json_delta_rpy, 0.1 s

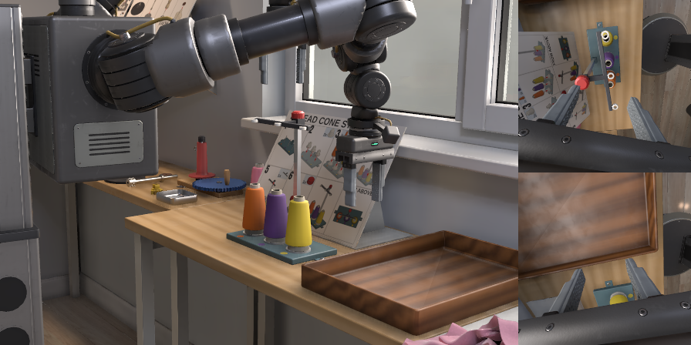R 521 -246 166, 0 0 -100, -99 -14 0, 60. L 496 21 378, 0 0 -100, -98 20 0, 70. Base. Camera -324 -1345 482, 48 86 -19, 87 -49 1

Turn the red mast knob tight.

{"done": true}
